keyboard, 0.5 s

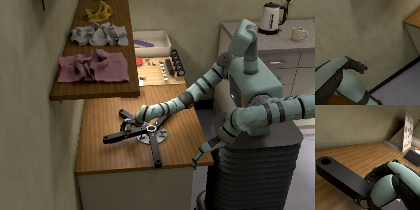R -173 1062 1397, -35 92 -18, -47 0 88, 28, tips 13 18 105, 18 59 105, 3 60 105. L 174 812 901, 0 100 0, 96 0 28, 81, tips 13 10 103, 18 -89 104, 3 -90 105. Base. Camera 1123, 0 54 84, 100 0 0

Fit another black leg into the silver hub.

R> a1 f2 x15
